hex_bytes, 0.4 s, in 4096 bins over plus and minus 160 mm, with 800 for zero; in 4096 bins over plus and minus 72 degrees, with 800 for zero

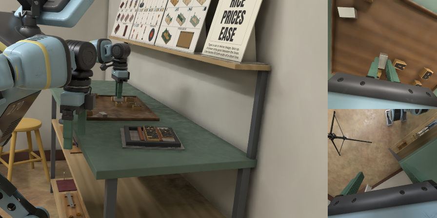R -202 292 904, 0 100 0, 5 0 100, 110. L -187 332 1712, 0 100 2, -39 -2 92, 21. Base. Camera 410, 2 22 98, 100 -8 0

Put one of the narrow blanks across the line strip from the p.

8008008008008008000008DA25D7F08127FA854FFF800800800
